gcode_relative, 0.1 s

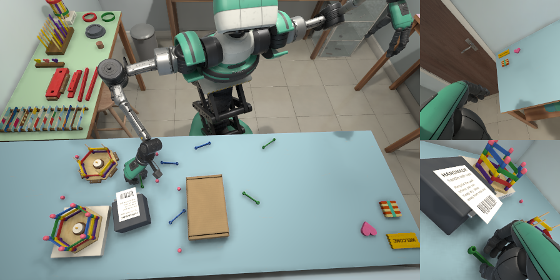R 388 -566 25, -1 0 -100, 10 -99 0, 17, tips 15 31 124, 21 62 125, 5 62 125, -12 63 121, -27 66 110. L 359 458 400, 1 0 -100, -100 0 -1, 96, tips 15 12 123, 21 -106 124, 4 -106 125, -13 -107 122, -28 -104 102. Base. Camera 768 -404 912, -44 19 -88, 37 93 1

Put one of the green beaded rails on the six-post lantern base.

T1 G91 G1 X0.2 Y-0.1 Z-2.0
